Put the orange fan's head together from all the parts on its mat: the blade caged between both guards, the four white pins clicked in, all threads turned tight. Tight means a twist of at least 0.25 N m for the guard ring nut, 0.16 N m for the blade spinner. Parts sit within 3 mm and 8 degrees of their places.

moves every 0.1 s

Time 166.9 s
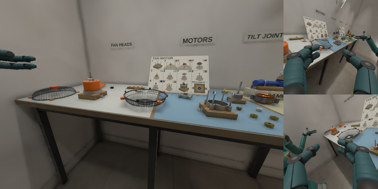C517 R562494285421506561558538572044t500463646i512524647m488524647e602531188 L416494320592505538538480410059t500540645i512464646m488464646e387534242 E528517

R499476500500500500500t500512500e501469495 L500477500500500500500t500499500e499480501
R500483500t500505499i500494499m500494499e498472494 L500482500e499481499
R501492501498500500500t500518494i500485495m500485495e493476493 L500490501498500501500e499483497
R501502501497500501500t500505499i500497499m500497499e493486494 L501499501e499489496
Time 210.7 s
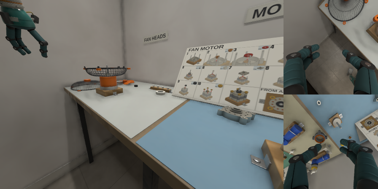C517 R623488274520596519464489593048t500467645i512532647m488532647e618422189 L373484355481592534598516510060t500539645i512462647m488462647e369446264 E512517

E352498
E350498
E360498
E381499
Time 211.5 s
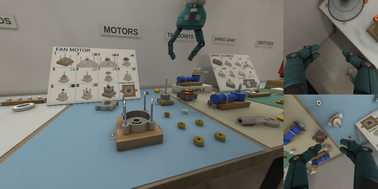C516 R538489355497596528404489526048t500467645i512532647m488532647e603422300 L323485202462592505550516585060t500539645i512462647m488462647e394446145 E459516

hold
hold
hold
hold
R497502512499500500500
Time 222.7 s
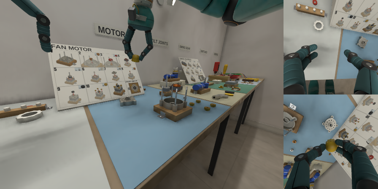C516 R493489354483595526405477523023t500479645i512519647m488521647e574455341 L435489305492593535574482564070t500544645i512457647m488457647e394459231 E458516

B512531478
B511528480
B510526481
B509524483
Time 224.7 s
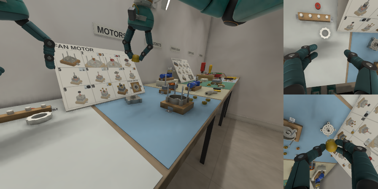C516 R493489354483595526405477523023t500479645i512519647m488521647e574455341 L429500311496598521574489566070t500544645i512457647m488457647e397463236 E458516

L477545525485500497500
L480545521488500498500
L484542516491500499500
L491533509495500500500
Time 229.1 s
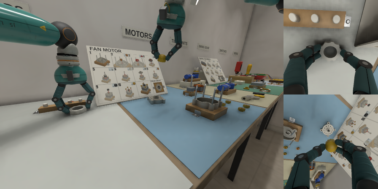C516 R527489351491595530415477548023t500479646i512519646m488520646e602455316 L445534338500600501589500546047t500532645i512468647m488468647e414477270 E474516

E637500
E638500
E624500
E596500
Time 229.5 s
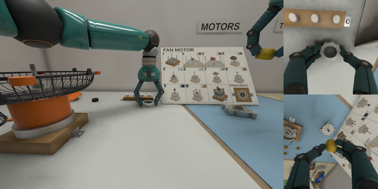C516 R589489317508595530454477586023t500479646i512519646m488520646e632455248 L513534351500600501600500490047t500532645i512468647m488468647e449477310 E506516

E560500
hold
hold
hold
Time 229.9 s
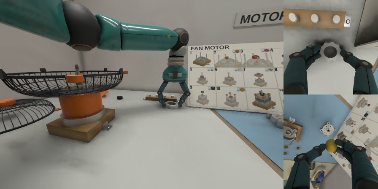C516 R601489303513595528468477592023t500479646i512519646m488520646e634455228 L531534347500600501597500475047t500532645i512468647m488468647e462477317 E515516

hold
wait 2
L500488500
L499474500500499500500
L495458498501495499500
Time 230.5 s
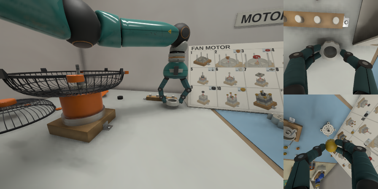C516 R601489303513595528468477592023t500479646i512519646m488520646e634455227 L531529347500600501597500476047t500532645i512468647m488468647e462474317 E515516

L490450495502489498500
L479450490504478497500
L469457485505469495500
L464463484505465493500
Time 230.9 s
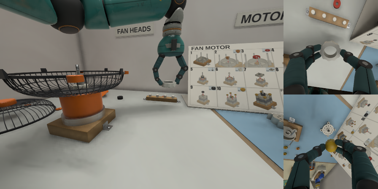C516 R601489303513595528468477592023t500479646i512519646m488520646e634455227 L523508343504600507600495505047t500532645i512469647m488468647e449466320 E515516

L464466483504464492500
L465469483503463491500e456483498
L465471483502463491500e457481495
L464475483499463492500e460485493
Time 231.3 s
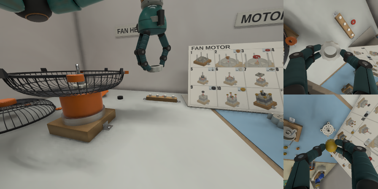C516 R601488303513595528468477592023t500479646i512519646m488520646e634455228 L508495336511598517582481555047t500532645i512469647m488468647e430459319 E515516

L464481483497463492500e463488491
L464488484495463494500
L464492484493463496500
L465496484491463497500
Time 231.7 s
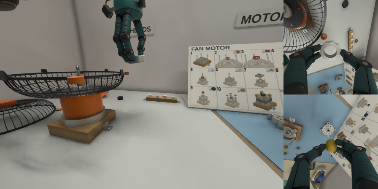C516 R601489303513595528468477592023t500479646i512519646m488520646e634455227 L492489329510598518539480590047t500532645i512469647m488468647e415456315 E515516

L465497484491464498500
L465498484491464499500
L465499484492463499500
L465499485493463500500
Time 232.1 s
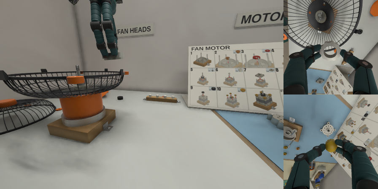C516 R601489303513595528468477592023t500479646i512519646m488520646e634455227 L477488321506599510486491599047t500532645i512469647m488468647e403453309 E515516

L465498485493463501500
L466498485493464502500
L469499486494467502500
L477499489496475502500
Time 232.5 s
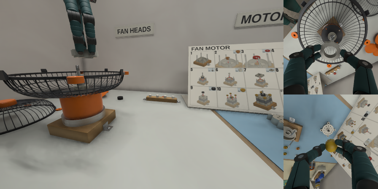C516 R601489303513595528468477592023t500479646i512519646m488520646e634455227 L462488314501600502438499579047t500532645i512469647m488468647e391450300 E515516

L485499493497484501500
L493500497499492501500
L498500499
hold
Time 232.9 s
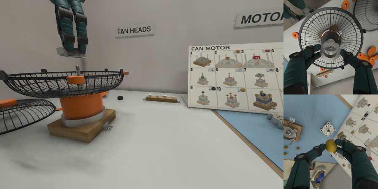C516 R601489303513595528468477592023t500479646i512519646m488520646e634455227 L458487312500600500427499568047t500532645i512469647m488468647e388449297 E515516

L500500500499500500500
hold
hold
hold
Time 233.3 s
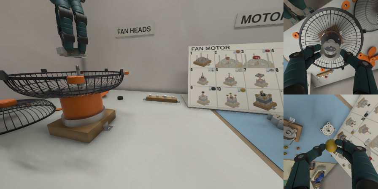C516 R601489303513595528468477592023t500479646i512519646m488520646e634455227 L458487312500600499427500568047t500532645i512469647m488468647e388449297 E515516

L500501501500494500500
L500503501500487500500
L501505501501480500500
L501507502501474500500
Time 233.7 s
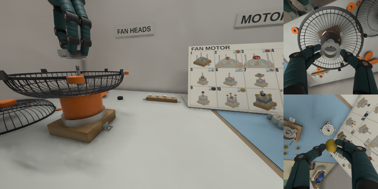C516 R601489303513595528468477592023t500479646i512519646m488520646e634455227 L458489313500600500416500555047t500532645i512469647m488468647e388450297 E515516

L500508502500471500500e499498498
L500510502500473500500e499498498
L501517501500480500500
L500524500500488500500
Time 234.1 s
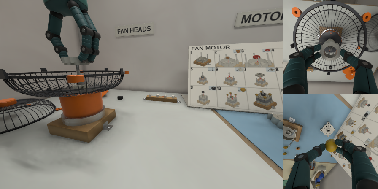C516 R601489303513595528468477592023t500479646i512519646m488520646e634455228 L459493314499600500402500520047t500532645i512469647m488468647e387449297 E515516

L500524500
L500519500
L500511500
hold
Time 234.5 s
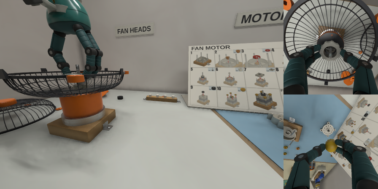C516 R601489303513595528468477592023t500479646i512519646m488520646e634455227 L459502314500600500401500516047t500532645i512469647m488468647e387452297 E515516

hold
hold
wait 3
L500503500
L500507500
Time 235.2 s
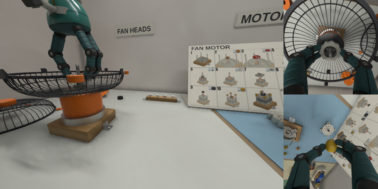C516 R601489303513595528468477592023t500479646i512519646m488520646e634455227 L458502314500600500401500516047t500532645i512469647m488468647e387452296 E515516

L500509500
L500508500
L500505500
hold
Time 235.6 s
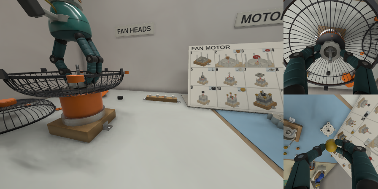C516 R601489303513595528468477592023t500479646i512519646m488520646e634455227 L459505314500600500401500516047t500532645i512469647m488468647e386453297 E515516

hold
L500500500500503500500
L500501500500518500500
L500501501500535500500
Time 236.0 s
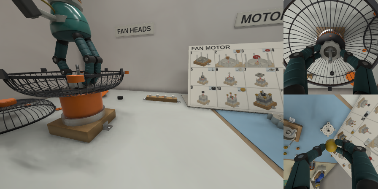C516 R601489303513595528468477592023t500479646i512519646m488520646e634455227 L458505314500600500406500533047t500532645i512469647m488468647e386454297 E515516

L500501501500543500500
L500501501500545500500
L501501501500545500500
L501501501500545500500
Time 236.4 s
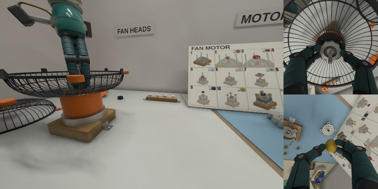C516 R601489303513595528468477592023t500479646i512519646m488520646e634455228 L459506314499600500446500584047t500532645i512468647m488468647e386455297 E515516

L501501501500545500500
L501501501500545500500
L501502501500545500500
L502501501500545500500
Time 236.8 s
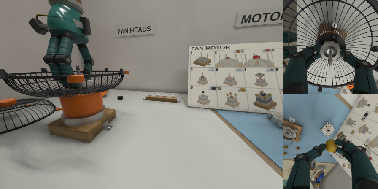C516 R601489303513595528468477592023t500479646i512519646m488520646e634455228 L459506314500600500510500600047t500532645i512468647m488468647e387457298 E515516

L502501501500545500500
L502501501500545500500
L502501501500546500500
L502501501500546500500
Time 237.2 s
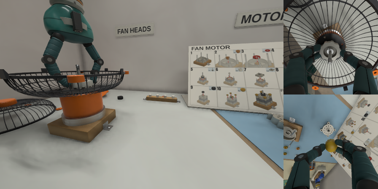C516 R601489303513595528468477592023t500479646i512519646m488520646e634455228 L459506314499600500570500572047t500532645i512468647m488467647e387459299 E515516

L502501500500545499500
L502501500500545499500
L502501500500545500500
L502501500500545500500
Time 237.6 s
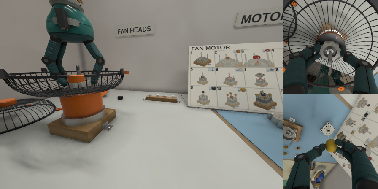C516 R601489303513595528468477592023t500479646i512519646m488520646e634455228 L459506314500600500599500514047t500532645i512468647m488467647e387461299 E515516

L502501499500545500500
L502500499500546500500
L502501499500546500500
L501501499500545499500
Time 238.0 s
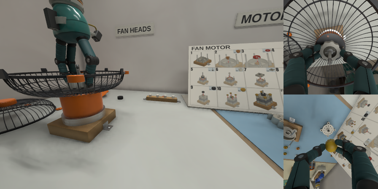C516 R601489303513595528468477592023t500479646i512519646m488520646e634455227 L459506314500600501586500449047t500532645i512468647m488467647e388463299 E515516

L501501499500545499500
L501501499500545500500
L501500499500546500500
L501501499499546500500
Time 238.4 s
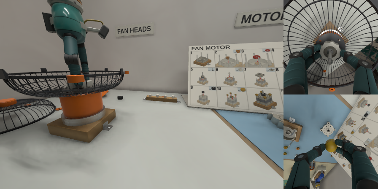C516 R601489303513595528468477592023t500479646i512519646m488520646e634455227 L459506313500600500536500407047t500532645i512468647m488467647e388465299 E515516

L501501499500545500500
L501501499500545500500
L500501499500545500500
L500501500499545500500
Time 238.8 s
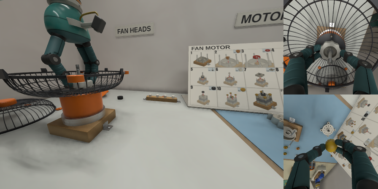C516 R601489303513595528468477592023t500479646i512519646m488520646e634455227 L459506313500600500471500404047t500532645i512468647m488467647e388467300 E515516

L500501500500546500500
L500501500500546500500
L500501500500546500500
L500501500500545500500
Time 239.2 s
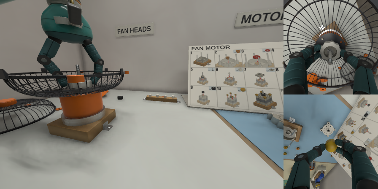C516 R601489303513595528468477592023t500479646i512519646m488520646e634455227 L459506313500600500418500443047t500532646i512468647m488467647e388470300 E515516

Rt500516494i500491497m500486495 L500501500500535500500
L500500500500518500500
hold
hold
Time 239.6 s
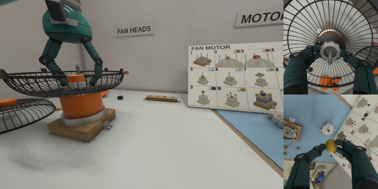C516 R601489303513595528468477592023t500479645i512519646m488520646e634455227 L458506313500600500407500464047t500532646i512468647m488467647e388471300 E515516

L501501500t500487497i500511498m500511498e500496500
Lt500496499i500504499m500504499e499493499
Lt500501500i500499500m500499500
Lt500502500i500497500m500498500e498493498
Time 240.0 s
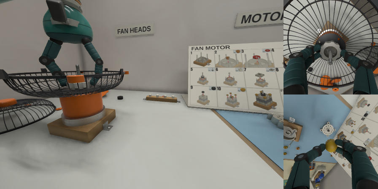C516 R601489303513595528468477592023t500479645i512519646m488520646e634455227 L459506313500600500407500464050t500534646i512468647m488467647e388469300 E515516

Lt500502500i500496500m500496500
L500500500500496500500t500503500i500495500m500495500
L500500500500478500500t500507500i500494500m500493500
L500500500500459500500t500506500m500496500
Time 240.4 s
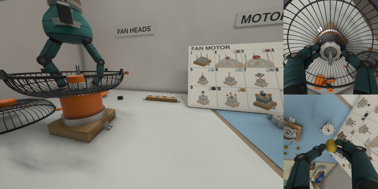C516 R601489303513595528468477592023t500479645i512519646m488520646e634455227 L459507313500600500417500445060t500539646i512462647m488461647e388468300 E515516

L500500499500450500500t500503500
L500500499500448500500
L500500500500448500500e500493499
L500500500500448500500
